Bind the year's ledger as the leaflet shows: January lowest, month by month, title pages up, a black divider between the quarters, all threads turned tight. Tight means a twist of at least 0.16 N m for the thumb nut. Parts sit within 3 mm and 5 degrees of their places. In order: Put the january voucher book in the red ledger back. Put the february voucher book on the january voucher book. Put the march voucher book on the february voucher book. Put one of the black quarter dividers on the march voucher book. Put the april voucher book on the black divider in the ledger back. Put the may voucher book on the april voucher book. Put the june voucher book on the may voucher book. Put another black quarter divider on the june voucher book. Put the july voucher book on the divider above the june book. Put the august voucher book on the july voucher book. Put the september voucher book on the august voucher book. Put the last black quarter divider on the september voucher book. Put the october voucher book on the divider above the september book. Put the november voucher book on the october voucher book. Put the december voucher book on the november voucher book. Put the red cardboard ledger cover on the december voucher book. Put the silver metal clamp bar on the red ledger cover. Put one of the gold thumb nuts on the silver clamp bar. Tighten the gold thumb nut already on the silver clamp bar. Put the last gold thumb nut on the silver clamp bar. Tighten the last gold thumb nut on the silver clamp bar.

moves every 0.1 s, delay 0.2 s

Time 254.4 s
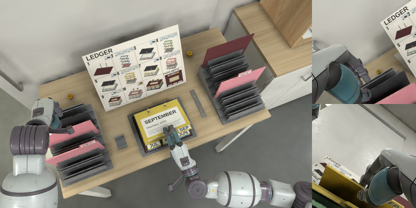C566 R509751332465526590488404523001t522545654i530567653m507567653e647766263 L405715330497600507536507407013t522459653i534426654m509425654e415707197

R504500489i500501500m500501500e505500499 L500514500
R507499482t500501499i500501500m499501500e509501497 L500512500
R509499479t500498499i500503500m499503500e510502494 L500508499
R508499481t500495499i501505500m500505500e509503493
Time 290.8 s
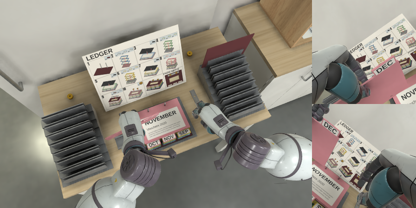C566 R540716336486595529446468578013t521541653i534574655m509575654e665722285 L477711323486593533533536413000t522453653i528433653m504435652e423721203

R506495525492484494500 L523512490518501507500e502524485
R506495524492483494500 L523514491518501506500e504526486
R506495524492484493500 L521515492518501506500e506528486
R505495524492484493500 L520518493518501507500e508530486
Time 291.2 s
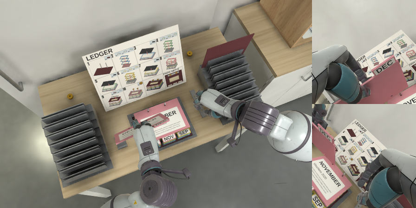C566 R543714346491598515426483565013t521541653i534574655m509575654e663715288 L486715320478580556527560425000t522453653i528433653m504435652e424731197

R504496522492485493500 L520519494518501507500e510530487
R504497518493488495500 L520522496518500507500e512531487
R503497512496492497500 L519523497518500507500e514531488
R502498506498496498500 L519525498518500508500e515531488
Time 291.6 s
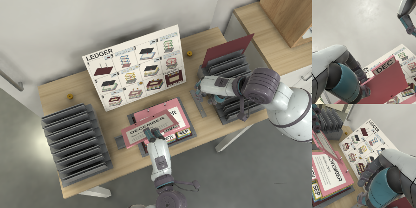C566 R545712354498600502412497548013t521541653i534574655m509575654e655709292 L494721318472561574520579442000t522453653i528433653m504435652e428743192

L519526499519501508500e516530489
R500499500 L518528500519501507500e518528490
L518530501518500507500e519526493
L518529502518500508500e519523497
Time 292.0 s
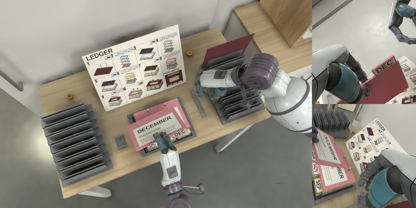C566 R546711356501600499410501543013t521541653i534574655m509575654e653708293 L502730318467537587510593464000t522453653i528433653m504435652e434755188

L517527502517500508500e518519501
L513522501514501506500e514514502
L509515501510501504500e510508503
L505508500
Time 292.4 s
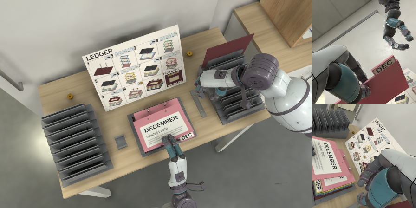C566 R546711357501600499410501543013t521541653i534574655m509575654e654708293 L510740318465511593500599488000t522453653i528433653m504435652e442763187

hold
R500500500
hold
L499500501
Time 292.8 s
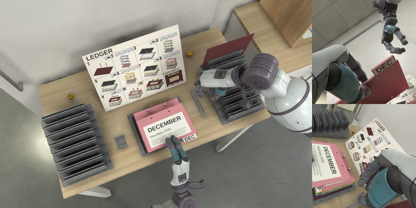C566 R546711356501600500410501544013t521541653i534574655m509575654e654708293 L511743318466505594497600494000t522453653i528433653m504435652e443764188

L498499507
L496498513499500501500
L493497521497500502500
L492498525496501503500e497490512
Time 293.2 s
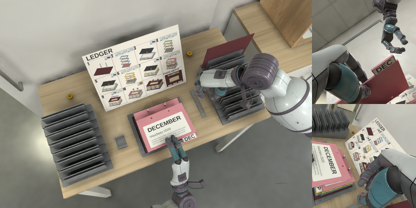C566 R546711357501600500410501544013t521541653i534574655m509575654e653708293 L511742320466505594497600494000t522453653i528433653m504435652e443764189

L493498522496501502500e497489512
L495499516
L498503508498500501500
L500507503
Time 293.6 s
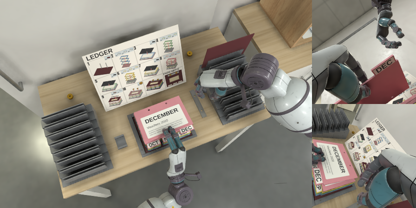C566 R546711357501600500410501544013t521541653i534574655m509575654e653708293 L508742329466508594494599489000t522453653i528433653m504435652e442761193

L500510500
L500510500
L500510500
L500509500
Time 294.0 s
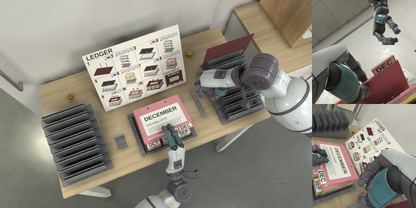C566 R546711357501600500410501544013t521541653i534574655m509575654e653708293 L507744331466510593493599487000t522453653i528433653m504435652e443761193

L500506499
hold
hold
hold
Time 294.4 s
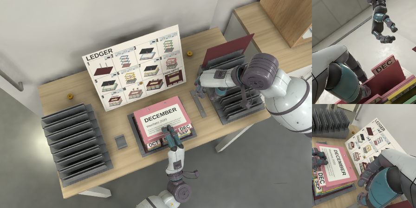C566 R546711357501600500410501544013t521541653i534574655m509575654e653708293 L507748331466510594493599487000t522453653i528433653m504435652e444762193

R505498509501503501500 L500500501498500499500
R510496521501508501500 L499499501494500497500
R518494534502513501500 L500498501490500496500e495495499
R522493543502516502500 L500498501487501495500
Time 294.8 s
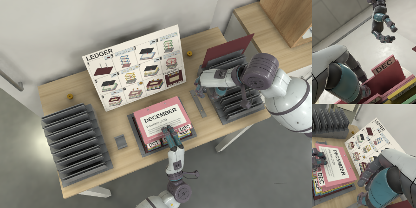C566 R547711359500600500411500546013t521541653i534574655m509575654e654707293 L507748331466512593494599485000t522453653i528433653m504435652e444762192

R525492548503518502500 L500498501489501496500
R525492549503519502500 L500500500492500497500
R525492550504519502500 L501500500495500498500
R525492550504519502500
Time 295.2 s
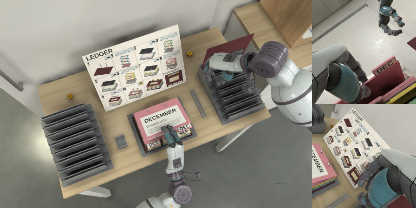C566 R555708374498600502422497563013t521541653i534574655m509575654e654705293 L507748331468527591500596471000t522453653i528433653m504435652e442760192

R525494550504518501500
R525496550504517501500
R525497550504517501500
R524498547503516501500e487486505
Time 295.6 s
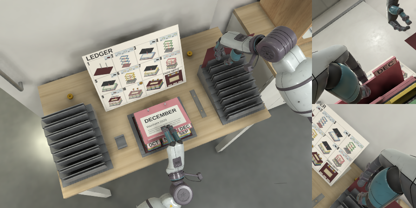C566 R566705398496600507444492582013t521541653i534574655m509575654e649700296 L507748331468532589501594467000t522453653i528434653m504436652e442760192

R519499538503512501500
R514499527503508501500
R507500514503505500500
hold
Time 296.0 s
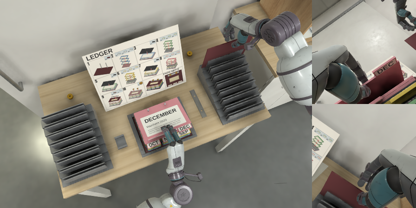C566 R574704414495599509460490591013t521541653i534574655m509575654e645696297 L507749331468532589501594467000t522453653i528434653m504436652e442760192

hold
hold
R500509500 Lt499495499i501503499m501499501
R501517500 L500500499t500498500i500501500m501500500
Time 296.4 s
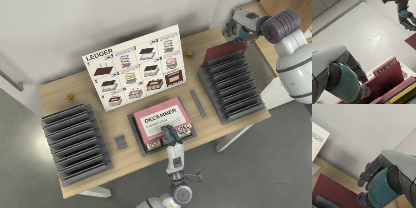C566 R576704418496599512464487592013t521541653i534574655m509575654e644695298 L507748331468531589501594467000t522453653i528434653m504436652e442760192

R501521501500500501500 L501501498t500500499i499500500m499500500
R501517501 L501500496t500499499i499500499m499500499
R500515500 L504499489t500499499i500499499m499499499
R499512499 L507499482t500499500i500499500e497501493
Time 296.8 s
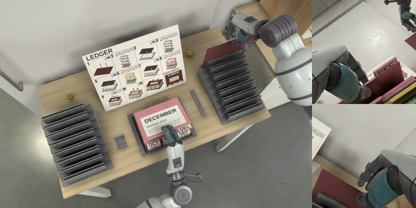C566 R576710418495599512464487592013t521541653i534574655m509575654e645700297 L507749331468532589501594467002t522456654i528432654m504435653e442761192

R499506499 L508500479t500501499i500497500m500497500
R500502499 L506500481t500502499
L504501488t500503500i501497501m501497501
Li503497502m502496502
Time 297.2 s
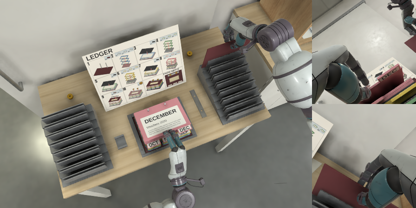C566 R576714418495599512464487592013t521541653i534574655m509575654e646701296 L510748324468532589502594467004t522456653i528431653m504433652e441762188

Li504497501m502495502
Lm503496501
Rt501511498i496491498m497491498 Li503498500m503497501
Ri496485495
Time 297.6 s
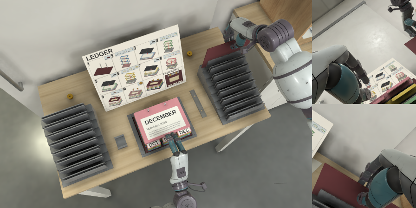C566 R576714418495599512464487592013t521541653i534574655m509575654e646701296 L511748322468532589501594467011t522459653i531427654m506428654e441762188

hold
Rt501508499i498488494m500496499
Rt502514497i498484492m500495498
Rt502515497i499483491m500493498
